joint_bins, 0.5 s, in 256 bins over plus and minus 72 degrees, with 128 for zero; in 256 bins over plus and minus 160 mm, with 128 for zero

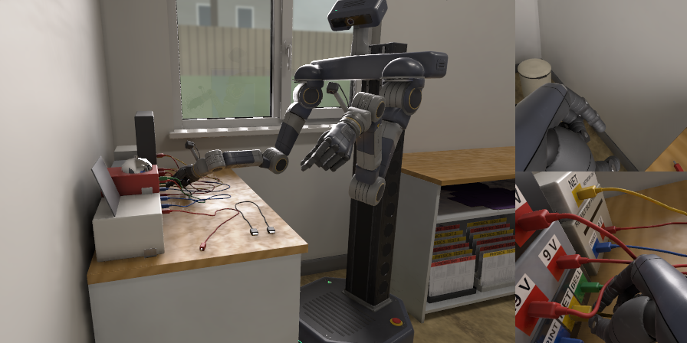R joints 28 29 -34 69 -43 -73 143, 610 -428 799, 75 -30 -59, -38 -92 -1, 0, tips 14 40 123, 16 57 125, 6 44 72, -10 40 64, -21 39 57. L joints -1 27 20 122 4 -91 47, 526 266 996, 56 -47 -68, -65 -76 -1, 18, tips 15 -24 124, 15 -71 125, 6 -43 74, -10 -40 66, -21 -39 60. Torso joints 521. Base. Camera 1094 874 1175, -56 -80 -23, -82 58 0

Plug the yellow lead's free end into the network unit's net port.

124 134 131 123 134 125 132 0 128 128 128 129 127 128 128 128 125 128 128 125 128 129 126 128 128 128 127 128 128 128 49 128 128 128 128 128 128 128 128 128 128 128 128 128 128 128 128 128 128 128
